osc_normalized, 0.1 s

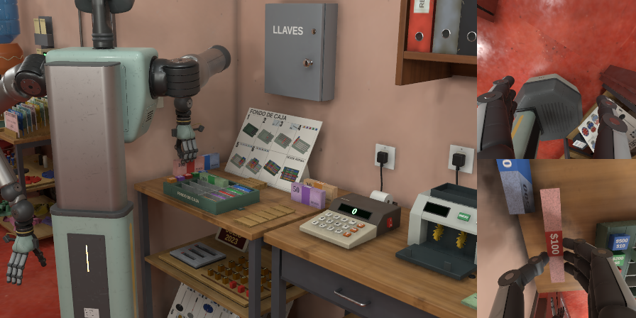R 609 -103 889, 0 0 -100, -65 -76 0, 19, tips 0 -20 145, 23 17 146, 0 17 146, -23 16 146. L 135 371 573, 0 0 -100, 97 -25 0, 126, tips 0 76 145, 23 -74 147, 0 -74 147, -23 -74 147. Base. Camera -1645 -671 1518, 95 14 -26, 15 -99 0

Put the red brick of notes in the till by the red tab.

[-0.146, 0.075, 0.015, 0.000, 0.000, 0.000, 0.94, 0.000, 0.000, 0.000, 0.000, 0.000, 0.000, 0.000, 0.000, 0.000, 0.000, 0.000, 0.000, 0.000, 0.000, 0.000, 0.000, 0.000, 0.000, -1.00, 0.000, 0.000, 0.000, 0.000, 0.000, 0.000, 0.000, 0.000, 0.000, 0.000, 0.000, 0.000, 0.000, 0.000, 0.000]
